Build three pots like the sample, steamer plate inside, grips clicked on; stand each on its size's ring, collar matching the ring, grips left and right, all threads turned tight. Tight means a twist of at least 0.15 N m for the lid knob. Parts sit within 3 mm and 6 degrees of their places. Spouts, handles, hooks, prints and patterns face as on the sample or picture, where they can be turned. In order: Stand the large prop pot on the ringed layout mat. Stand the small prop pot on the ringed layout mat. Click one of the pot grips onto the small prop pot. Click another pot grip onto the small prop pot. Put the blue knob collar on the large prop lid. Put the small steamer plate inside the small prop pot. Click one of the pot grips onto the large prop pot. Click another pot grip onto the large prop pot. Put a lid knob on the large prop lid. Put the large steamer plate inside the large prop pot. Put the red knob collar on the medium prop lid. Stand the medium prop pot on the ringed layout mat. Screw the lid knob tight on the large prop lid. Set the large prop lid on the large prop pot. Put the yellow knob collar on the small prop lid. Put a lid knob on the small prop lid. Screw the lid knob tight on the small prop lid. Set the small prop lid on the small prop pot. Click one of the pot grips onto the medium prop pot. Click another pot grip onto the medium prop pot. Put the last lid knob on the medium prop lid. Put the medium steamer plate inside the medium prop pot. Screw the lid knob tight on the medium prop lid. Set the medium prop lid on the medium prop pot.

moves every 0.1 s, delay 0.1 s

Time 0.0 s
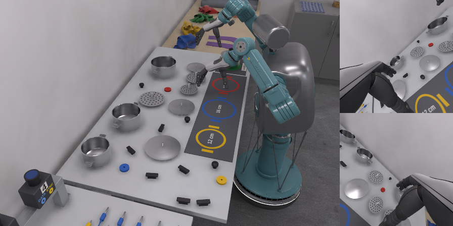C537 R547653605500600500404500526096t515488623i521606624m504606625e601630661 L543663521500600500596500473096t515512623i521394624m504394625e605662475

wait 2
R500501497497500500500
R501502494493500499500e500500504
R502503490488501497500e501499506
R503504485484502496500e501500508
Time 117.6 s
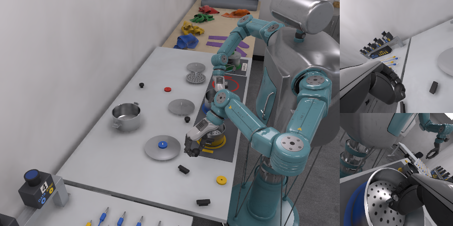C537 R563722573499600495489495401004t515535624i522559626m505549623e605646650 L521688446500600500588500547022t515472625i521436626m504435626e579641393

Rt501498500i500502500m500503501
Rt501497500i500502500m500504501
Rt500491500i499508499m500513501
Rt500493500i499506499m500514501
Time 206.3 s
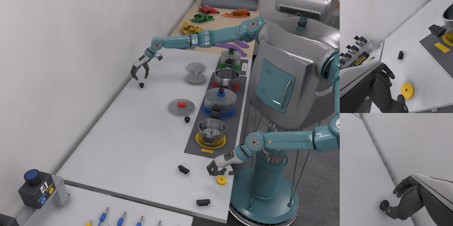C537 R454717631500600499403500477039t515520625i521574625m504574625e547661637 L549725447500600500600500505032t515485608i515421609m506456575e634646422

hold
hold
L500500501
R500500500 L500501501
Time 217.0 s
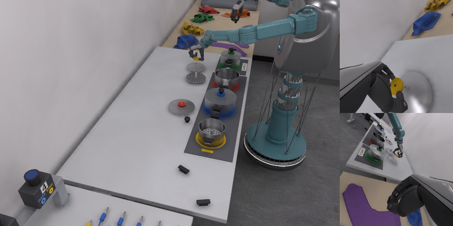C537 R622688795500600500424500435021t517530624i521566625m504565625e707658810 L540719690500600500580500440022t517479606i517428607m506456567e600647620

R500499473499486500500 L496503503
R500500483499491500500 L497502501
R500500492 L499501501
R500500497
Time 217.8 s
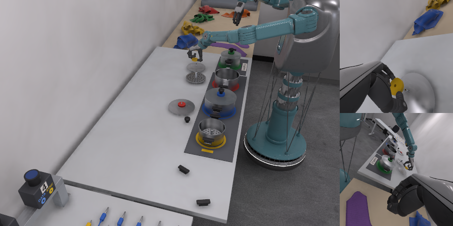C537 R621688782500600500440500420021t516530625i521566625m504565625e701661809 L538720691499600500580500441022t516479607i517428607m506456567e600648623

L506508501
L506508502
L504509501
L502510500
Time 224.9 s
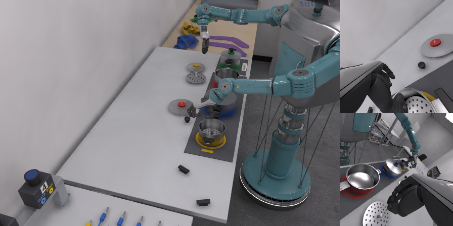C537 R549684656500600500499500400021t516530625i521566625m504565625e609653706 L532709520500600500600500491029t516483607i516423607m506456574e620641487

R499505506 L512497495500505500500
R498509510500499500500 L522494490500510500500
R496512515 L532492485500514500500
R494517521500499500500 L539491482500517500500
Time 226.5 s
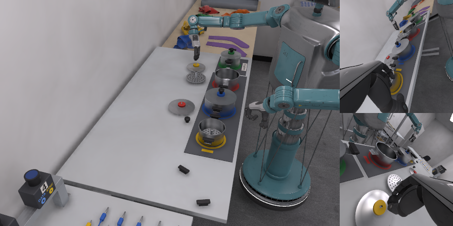C537 R540712690500600499506499400021t515530625i521566625m504566625e602658698 L589695494499600500558500418029t516483607i516423607m506456574e668636456

hold
R501500500501500500500
hold
hold
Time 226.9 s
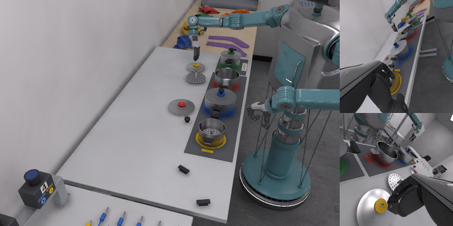C537 R540713691500600500506500400021t515530625i521566625m504566625e601657698 L590695493500600500556500417029t516483607i516423607m506456574e670635456

hold
hold
L500500501
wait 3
R501503502
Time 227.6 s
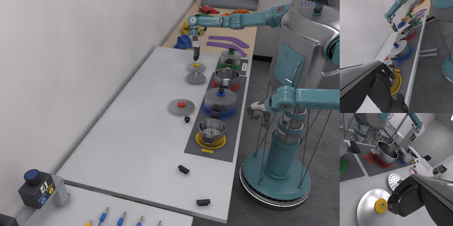C537 R539713691500600500506500400021t515530625i521566625m504566625e601657698 L590695494500600500556500417029t516483607i516423607m506456574e669635456

R503506503
R504507504
R504507504t502517495m501494498
R503509502
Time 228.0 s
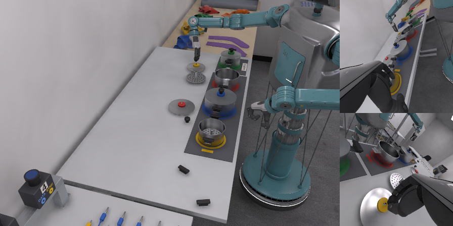C537 R541715692500600500506500400021t515530625i521566625m504566625e602658698 L590695494500600500556500417029t516483607i516423607m506456574e669636456

R501510501
R500509500
R500508500
hold
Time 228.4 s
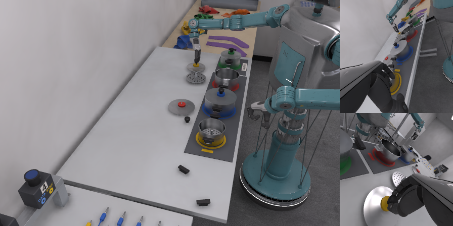C537 R541719692500600500506500400021t515530625i521566625m504566625e602659698 L590695494500600500556500417029t516483607i516423607m506456574e669636456

R500502500
hold
hold
R500503500t503521493i499485495m500493497
R500506500500503500500t503524491i499483494m500492497
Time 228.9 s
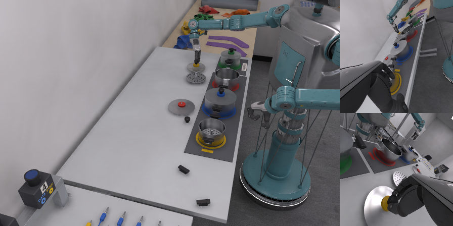C537 R541720692500600500506500400021t515530625i521566625m504566625e602660697 L590695494500600500556500417029t516483607i516423607m506456574e669635456

R500505500500520500500t503525491i499482494
R500503501500539500500e545501535
R501503501500551500500 L500500501
R502503501500555500500
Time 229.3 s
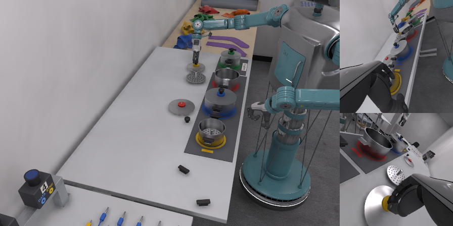C537 R541721692500600501469501405020t515530624i521566625m504565625e610661704 L590695493500600500556500417029t516483607i516423607m506456574e669635456

R501502499500549500500
R501502498499539500500
R501502498499534501500
R501502498499532500500
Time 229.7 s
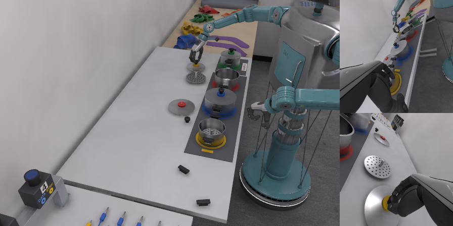C537 R541721692500600501418501443020t515530624i521566625m504565625e626651716 L590695494500600500556500417029t516483607i516423607m506456574e669635456

R501502498499530500500
R501503498500529500500
R501503498500529500500
R501503498500533500500
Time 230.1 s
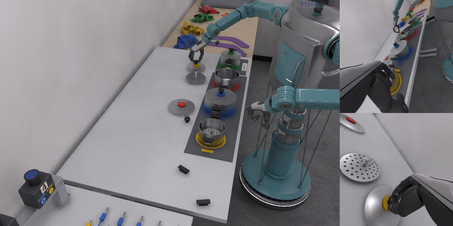C537 R541721692500600501402500483020t515530624i521566625m504565625e627643718 L590695494500600500556500417029t516483607i516423607m506456574e669635456

R500503499500541500500
R499502500500549500500
R499502500500554501500
R499502500500557501500
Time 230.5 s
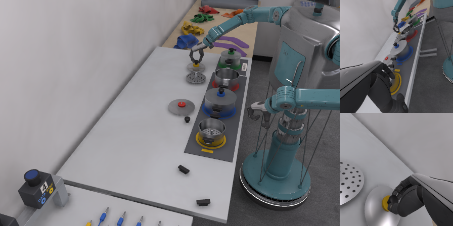C537 R541721691500600500410500543020t515530624i521566625m504565625e627652716 L590695494500600500556500417029t516483607i516423607m506456574e669635456

R499502500500557500500
R499502500500557499500
R499502499501557499500
R500502499501554500500
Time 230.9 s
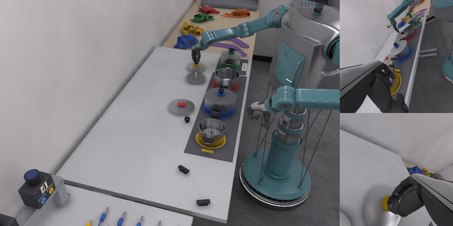C537 R540721692500600499469501595020t515530624i521566625m504565625e617672701 L590695494500600500556500417029t516483607i516423607m506456574e669635456

R500502498500544500500e469500471
R500502499500535499500e470477491
R500502500500531499500e472467499
R501502502501525500500e480475498
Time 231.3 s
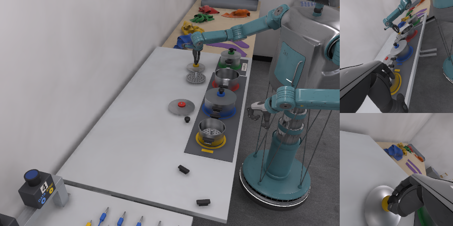C537 R540721691500600500528500596020t515530624i521566625m504565625e604672689 L590695494500600500556500417029t516483607i516423607m506456574e669635456

R501501502500513500500
hold
hold
hold
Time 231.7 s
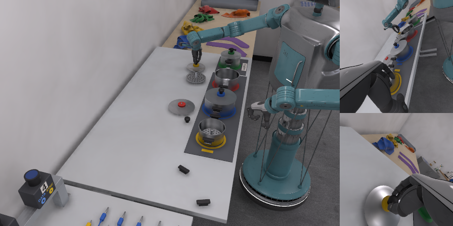C537 R540721691500600500544500590020t515530624i521566625m504565625e598666689 L590695494500600500556500417029t516483607i516423607m506456574e669635456

R500502500500498500500t502513497i499491498m500496499
R500502500500497500500t499500500i500499500m500499500
R500501501500497500500t500499500i500501500m500501500
Rt500499500i500501500m500502500
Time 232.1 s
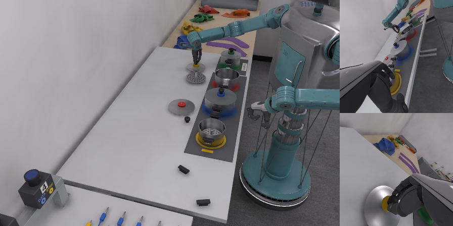C537 R540721691500600500542500591023t515528625i521566625m504565625e599666689 L590695494500600500556500417029t516483607i516423607m506456574e669635456

R501500500500494500500t500499500i500502500m500503500
R502499500500486500500t500498500i500503500m500503500
R502499501500471500500t500492500i500508500m500507500 L500500500
R500500500500457500500i500506500m500505500
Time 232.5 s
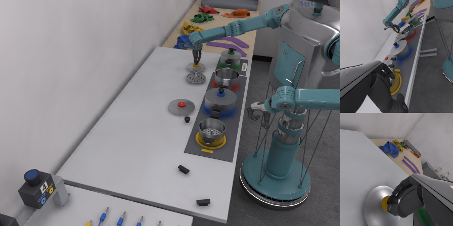C537 R541721691500600500528500596028t515526625i521570625m504569625e601666692 L590695494500600500556500417029t516483607i516423607m506456574e669635456

R500500500500451500500t500496500i500502500e526481535
R500500500500450500500
R501500500500449500500
R501500500500449500500
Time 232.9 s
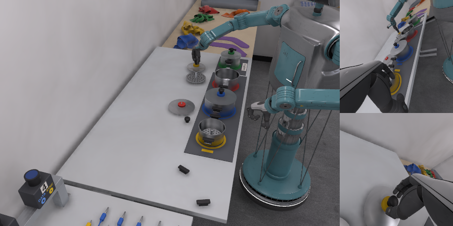C537 R541721692500600500458500591038t515520625i521574625m504573625e611659705 L590695494500600500556500417029t516483607i516423607m506456574e669635456

R500499500500449500500
R500500500499450500500
R499500501499451500500
R499500501499452499500
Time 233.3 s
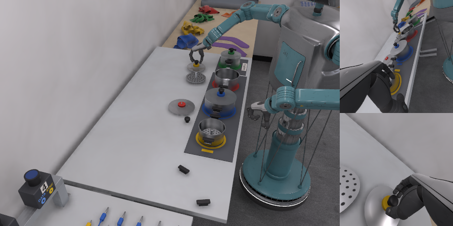C537 R541721691500600501408500539038t515520625i521573625m504573625e622646715 L590695494500600500556500417029t516483607i516423607m506456574e669635456

R499499501499459500500
R499499502499468501500
R499499502499473501500
R499499501500476500500
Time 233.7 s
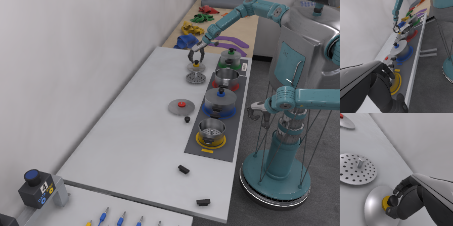C537 R541721691500600500401500484038t515520625i521573625m504573625e625640718 L590695494500600500556500417029t516483607i516423607m506456574e669635456

R498499500500485500500
hold
R500500500500499500500
hold
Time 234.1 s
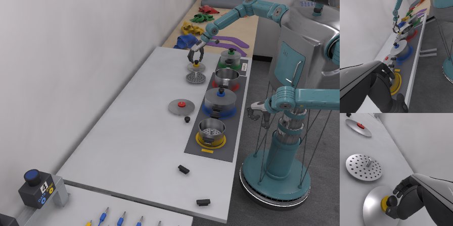C537 R541720692500600500406500467038t515520625i521573625m504573625e625640718 L590695494500600500556500417029t516483607i516423607m506456574e669635456

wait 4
R501501501
hold
hold
R500500500500499500500t500503499m501499500
R501500500500492500500t500508500i500495500m501495500
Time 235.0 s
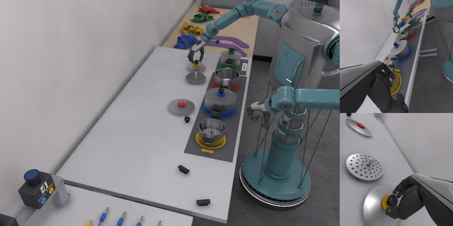C537 R541721692500600500406500467038t515520625i521573625m504573625e625640718 L590695494500600500556500417029t516483607i516423607m506456574e669635456

R502500500500485500500t500506500m500495500
R501500500500477500500t500505500i500495500m500495500
R500500500500472500500t500505500i500495500m500495500
R499500499500469500500t500505500i500495500m500495500
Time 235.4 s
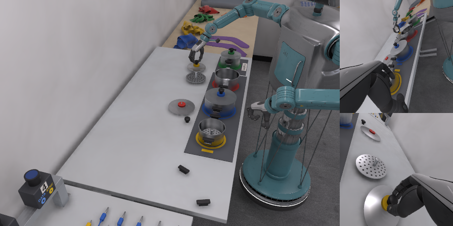C537 R542721692500600500414501449027t515527625i521569625m504568625e624641717 L590695494500600500556500417029t516483607i516423607m506456574e669635456

R499499499500472501500t500499500i500499500m500495500
R500500500500477501500t500507498i500495499m500498499
R500500500500485500500t501518495i500489497m500496498
R500500500500492500500t502527491i499484495m500494497
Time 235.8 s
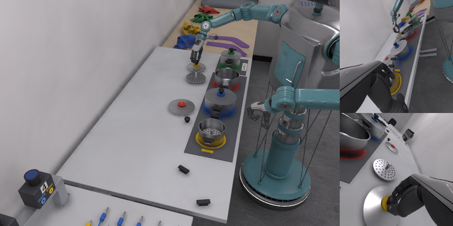C537 R541721692500600500440500420024t515527625i521567626m504564626e620648714 L590695494500600500556500417029t516483607i516423607m506456574e669635456

Rt503527490i499483494m500492497e497498499
Rt503527490i499481494m500491497
hold
R500500501500502500500
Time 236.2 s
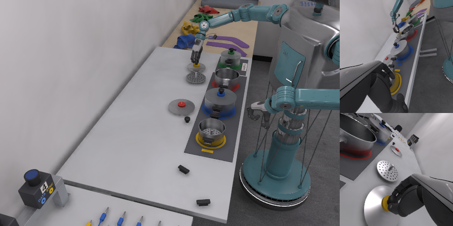C537 R541721692500600500446500416020t515530624i521566626m504564625e618648713 L590695494500600500556500417029t516483607i516423607m506456574e669635456

R500501501
R500502500
R500503500501510500500
R500503500501526499500
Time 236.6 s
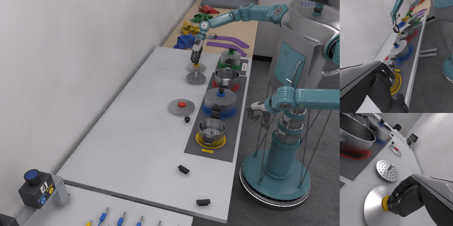C537 R541721692499600500444499417020t515530624i521566626m503564625e619648714 L590695494500600500556500417029t516483607i516423607m506456574e669635456

R501503501501536499500
R501503501500534500500
R501503500499529500500
R501503500500527500500
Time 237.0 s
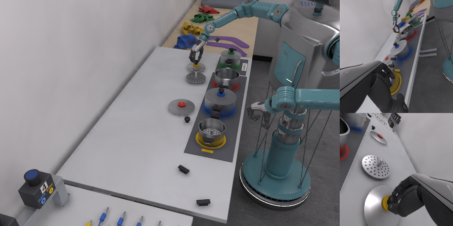C537 R541721692500600501415500447020t514530624i521566626m503564625e624641717 L590695493500600500556500417029t516483607i516423607m506456574e669635456

R501503500500526500500
R501503500500527500500
R501503500500528500500
R501503500500528500500
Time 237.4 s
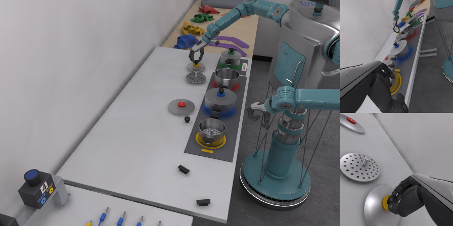C537 R541721692500600500402500482020t514530624i521566626m503564625e625639718 L590695494500600500556500417029t516483607i516423607m506456574e669635456

R501503500500532500500
R501503500500541499500
R500503500500549500500
R500503500500552500500
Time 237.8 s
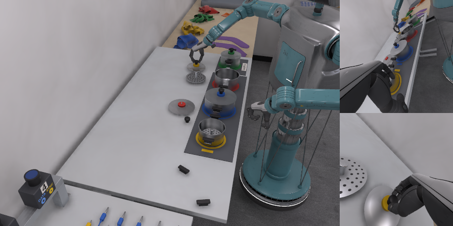C537 R541721692500600500404500530020t514530624i521566626m503564625e623642717 L590695494500600500556500417029t516483607i516423607m506456574e669635456

R500503500500553500500e475532479
R500503500500553500500
R501503500501553499500t505527490m501491496
R501503500500552499500
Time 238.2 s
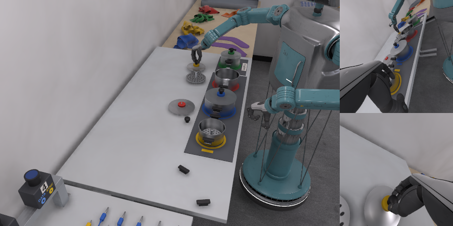C537 R541721692499600500450500587020t514530624i521566626m503564625e614655709 L590695493500600500556500417029t516483607i516423607m506456574e669636456

R501503499500552500500
R500502499500552500500
R501502499500545499500
R501503499500526499500
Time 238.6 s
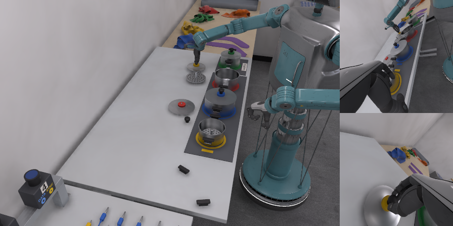C537 R541721692499600500523501597020t515530625i521566626m504564625e603665695 L590695494500600500556500417029t516483607i516423607m506456574e669635456

Re494499493
R501502499
hold
hold
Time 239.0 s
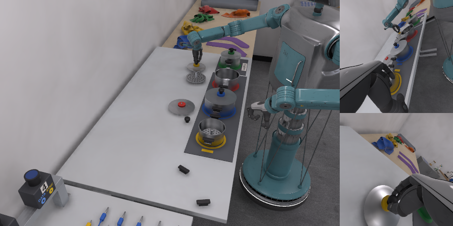C537 R541721692500600500544500590020t515530625i521566626m504564625e599665690 L590695494500600500556500417029t516483607i516423607m506456574e669635456

R500502499500498500500t502516495i499488496m501495498
R500502499500496500500t500503500i500498500m500499500
Rt500499500i500501500m500501500
R500501500500498500500t500499500i500501500m500501500
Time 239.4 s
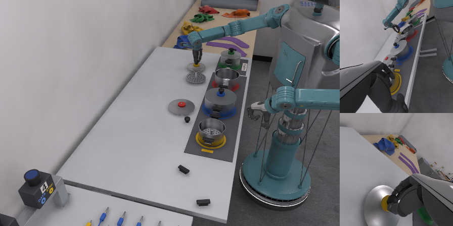C537 R541721692500600500542500591022t516528625i521567626m504564625e599665691 L590695494500600500556500417029t516483607i516423607m506456574e669635456

R500500500500494500500t500498500i500502500m500502500
R500499500500486500500t500498500i500502500m500503500
R500500501500471500500t499492500i500506500m500508500
R500500501500458500500
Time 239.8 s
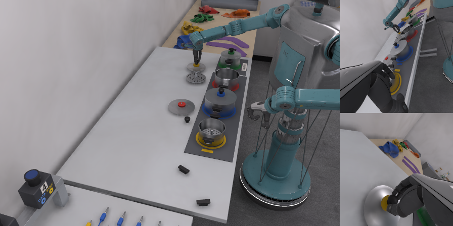C537 R541721692499600500528500596028t516526625i521570626m504568625e601665693 L590695494500600500556500417029t516483607i516423607m506456574e669635456

R501500500500451500500t500495499i500503499m500504500
R501500500500449500500t500499499
R500500500500449499500
R500500500500450500500
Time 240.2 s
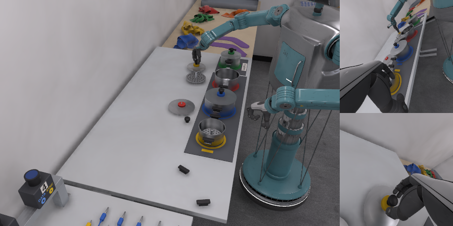C537 R542721692500600501458499591038t515520624i521574625m504573625e612658706 L590695494500600500556500417029t516483607i516423607m506456574e669635456

R500500500499450500500
R500500500499449500500
R500499501499450500500
R500499501499452500500
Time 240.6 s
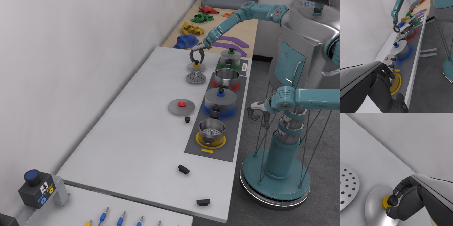C537 R542721692500600501408500538038t515520624i521574625m504573625e622646716 L590695494500600500556500417029t516483607i516423607m506456574e669635456

R499499501499460500500
R498500502499469501500
R498500502499474500500
R499500501500476500500
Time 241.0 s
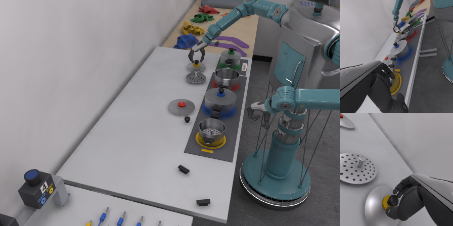C537 R542721692500600500401500485038t515520624i521574625m504573625e625639718 L590695494500600500556500417029t516483607i516423607m506456574e669635456

R499499500500484501500
hold
hold
hold
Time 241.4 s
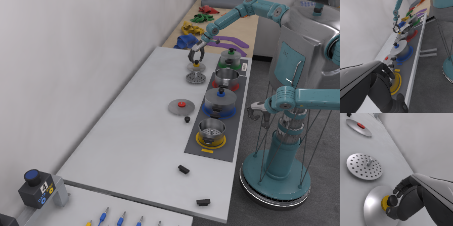C537 R541721692500600500406500467038t515520624i521574625m504573625e625639718 L590695494500600500556500417029t516483607i516423607m506456574e669635456

R500500500500492499500t500504500i500496500m500495500
R500501500500484499500
R499500500500477500500t500504500i500496500m500495500
R499500500500472500500t500503500i500496500m500495500
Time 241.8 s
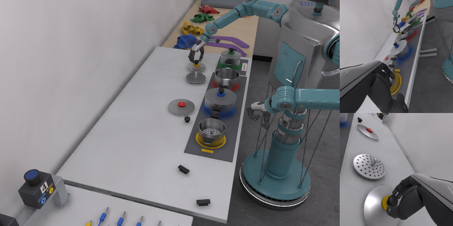C537 R541721692501600500411501454031t515524624i521570625m504569625e625640718 L590695494500600500556500417029t516483607i516423607m506456574e669635456

R499500499500469501500t500503500i500496500m500495500
R500500499500472501500t500503500i500496500m500495500e487513492
R500500500500477500500t500503500i500496500m500495500
R500499500500485500500t500499500i499500500m500499500
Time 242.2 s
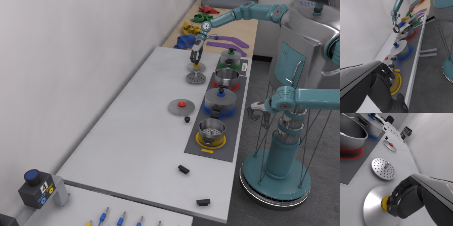C537 R541721692500600500437500422024t515526624i521566625m504563626e621646715 L590695494500600500556500417029t516483607i516423607m506456574e669635456

R500500500500492500500t501510497i499495498m501497498
Rt501520494i499489496m501495497
Rt502526491i500485495m501492496
Rt502524492
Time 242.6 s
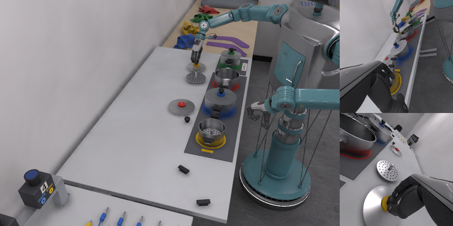C537 R541721692500600500446500416021t516528624i521565625m504563625e618648713 L590695494500600500556500417029t516483607i516423607m506456574e669635456

R500500500501502500500m500491496
R500501500
R500503501500501500500
R500503501500510500500t501520494i499488496m500493497
